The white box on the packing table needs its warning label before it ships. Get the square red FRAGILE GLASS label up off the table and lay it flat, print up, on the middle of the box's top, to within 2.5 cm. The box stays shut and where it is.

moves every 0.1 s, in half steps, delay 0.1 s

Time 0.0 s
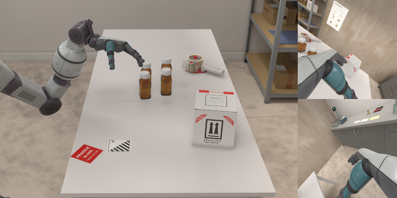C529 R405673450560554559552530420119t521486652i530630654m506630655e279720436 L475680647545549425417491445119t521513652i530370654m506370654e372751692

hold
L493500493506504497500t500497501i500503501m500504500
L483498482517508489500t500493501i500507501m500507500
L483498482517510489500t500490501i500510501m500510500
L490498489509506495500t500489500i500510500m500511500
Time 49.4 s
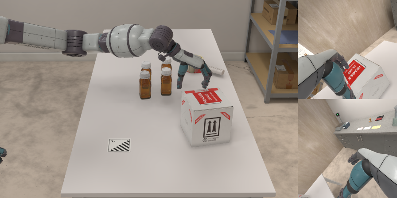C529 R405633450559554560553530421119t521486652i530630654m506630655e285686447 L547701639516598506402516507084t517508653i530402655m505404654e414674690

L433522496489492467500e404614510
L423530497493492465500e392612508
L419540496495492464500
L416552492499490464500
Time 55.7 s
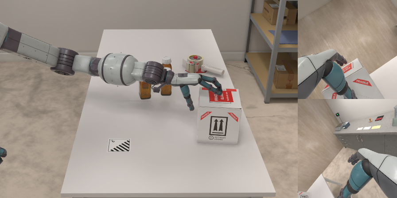C529 R405633450559554560553530421119t521486652i530630654m506630655e285686447 L559717635561579493422561509119t521514652i530372654m506369655e401695687

L502504500
L504510499
L506512499
L506512501
L504510501
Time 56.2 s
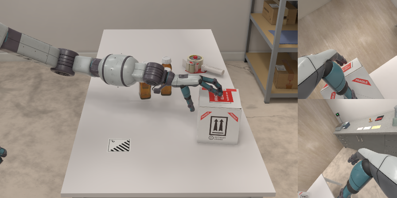C529 R405633450559554560553530421119t521486652i530630654m506630655e285686447 L560718635561579493422561509119t521514652i530372654m506369655e401696686

L504510499
L502510500
L502510500
L500512500
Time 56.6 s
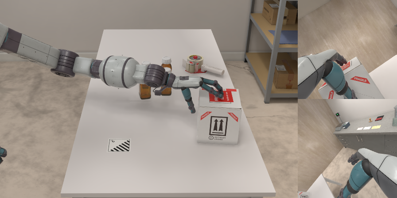C529 R405633450559554560553530421119t521486652i530630654m506630655e285686447 L561721635561579493422561509119t521514652i530372654m506369655e401697685

L500512500
L500512500
L500510500
L500512500i500498499
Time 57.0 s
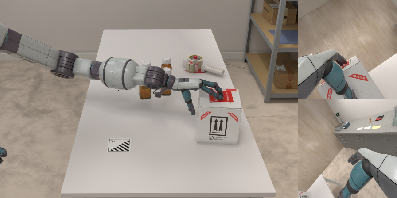C529 R405633450559554560553530421119t521486652i530630654m506630655e285686447 L561723635561579493422562509119t521514652i530372654m506369655e401698684

L500500500m500501500
hold
hold
hold
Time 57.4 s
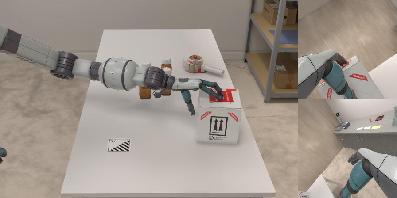C529 R405634450559554560553530421119t521486652i530630654m506630655e285686447 L561723635562578493422562509119t521514652i530372654m506369654e401698684

Li501497499
hold
Li501496499
L500504500
hold
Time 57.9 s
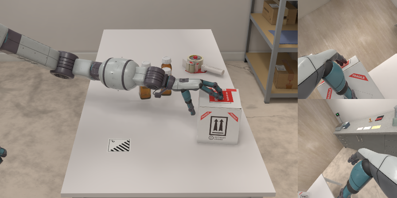C529 R405633450559554560553530421119t521486652i530630654m506630655e285686447 L561723635561579493422562509119t521514652i530370654m506369654e401698684

L500504498i500501500
L497504496i499502501
L495504493500502502500
L490502487500504502500m500502501
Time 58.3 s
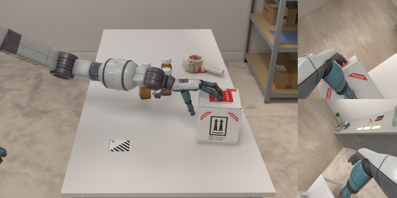C529 R405633450559554560553530421119t521486652i530630654m506630655e285686447 L560724634561579493422562509119t521514652i530369653m506368654e400699683

L488502486500504500500m500503501
L487504484500504500500i500502501
L487504484m501504501
L487504484500504502500
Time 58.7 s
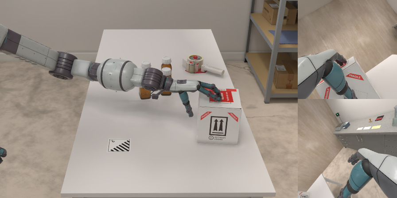C529 R405633450559554560553530421119t521486652i530630654m506630655e285686447 L558723631561579492422562511119t521514652i529369653m505368654e399699684

L490504487i501502501
L493504491500504502500m501504500
L495504493
hold
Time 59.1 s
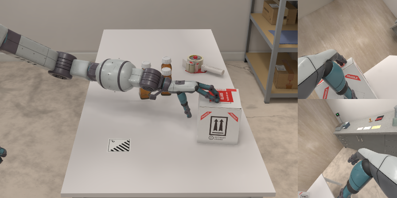C529 R405633450559554560553530421119t521486652i530630654m506630655e285686447 L556723629561579491422562512119t521514652i530370653m506369654e398700685

Lm500504501
hold
L500500500500500500500
L502490512
L502476526500502502500
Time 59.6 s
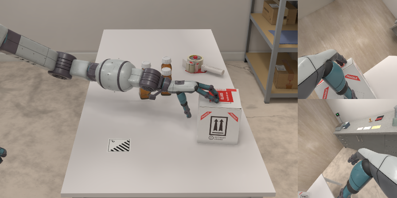C529 R405634450559554560553530421119t521486652i530630654m506630655e285686447 L556723629561578490423562512119t521514652i530371654m506370655e398700685

L504464552501504504500
L507462574i500499500m500498500
L509472590500504502500m500497499
L512488593498506502500
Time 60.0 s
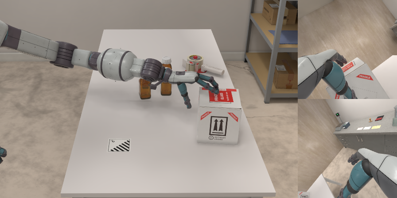C529 R405633450559554560553530421119t521486652i530630654m506630655e285686447 L557716641560579490422561514119t521514652i530371654m506372655e399690694

L514498597
L514500597500504502500
L524506592500504502500
L537508584500504502500
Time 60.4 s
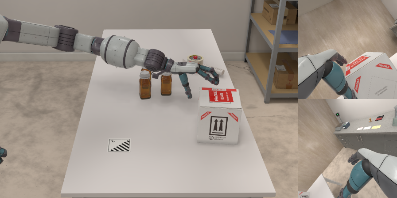C529 R405634450559554560553530421119t521486652i530630654m506630655e285686447 L559716659559580487422560516119t521514652i530372654m506370654e399673705

L538512555
L534510523502500502500
L529512504
L528508498500500502500
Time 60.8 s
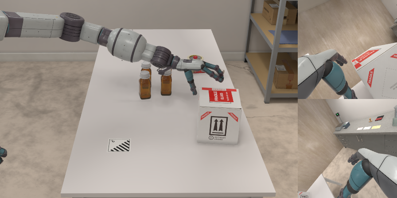C529 R405634450559554560553530421119t521486652i530630654m506630655e285686447 L567718670558580487422560518119t521514652i530372654m506370654e407659705

L526510498500500502500
L526508500
L526512500
L526516500
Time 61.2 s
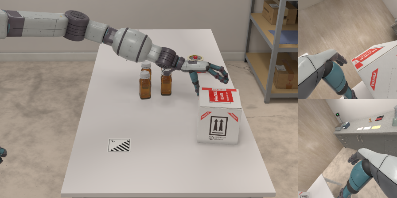C529 R405633450559554560553530421119t521486652i530630654m506630655e285686447 L572720670558581486421559518119t521514652i530372654m506370654e414656699

L526522496
L523526495500498502500e525518462
L525526492
L519532493
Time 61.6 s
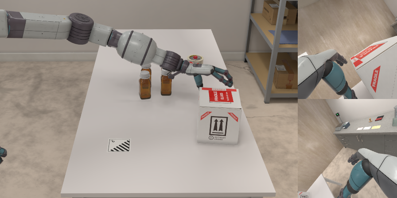C529 R405633450559554560553530421119t521486652i530630654m506630655e285686447 L577724669557581487421559518119t521514652i530372654m506370654e420657692

L511538492
L503530495
hold
hold
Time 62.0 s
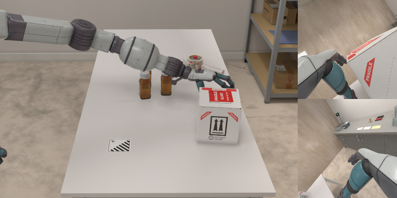C529 R405634450559554560553530421119t521486652i530630654m506630655e285686447 L580730668557581487421558518119t521514652i530372654m506370654e423661685

hold
hold
hold
L500502502
hold
